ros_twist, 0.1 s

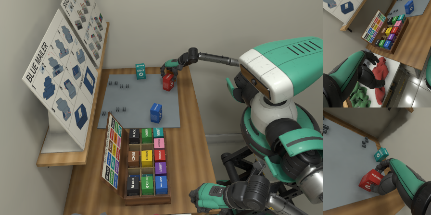R 357 -574 89, 12 -10 -99, 77 -61 16, 43, tips 15 18 124, 24 76 125, 6 77 125, -10 40 66, -21 39 60. L 376 297 243, 0 0 -100, -77 64 0, 60, tips 15 -9 125, 24 -84 126, 6 -84 125, -10 -40 66, -21 -39 59. Base. Camera 571 683 1026, -10 -73 -68, -99 14 -1

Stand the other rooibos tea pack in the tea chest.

right_twist: {linear: {x: 0.000, y: 0.000, z: 0.000}, angular: {x: 0.00, y: 0.00, z: 0.00}}
right_gripper: {position: 0.027}
right_thumb: {thumb_x: 0.001, thumb_y: -0.016, thumb_z: -0.001}
right_index: {index_x: 0.000, index_y: 0.000, index_z: 0.000}
right_middle: {middle_x: 0.000, middle_y: -0.023, middle_z: -0.001}
right_ring: {ring_x: 0.000, ring_y: 0.000, ring_z: 0.000}
right_little: {little_x: 0.000, little_y: 0.000, little_z: 0.000}
left_twist: {linear: {x: 0.000, y: 0.000, z: 0.000}, angular: {x: 0.00, y: 0.00, z: 0.00}}
left_gripper: {position: 0.060}
left_thumb: {thumb_x: 0.000, thumb_y: 0.000, thumb_z: 0.000}
left_index: {index_x: 0.000, index_y: 0.000, index_z: 0.000}
left_middle: {middle_x: 0.000, middle_y: 0.000, middle_z: 0.000}
left_ring: {ring_x: 0.000, ring_y: 0.000, ring_z: 0.000}
left_little: {little_x: 0.000, little_y: 0.000, little_z: 0.000}
cmd_vel: {linear: {x: 0.000, y: 0.000}, angular: {z: 0.00}}
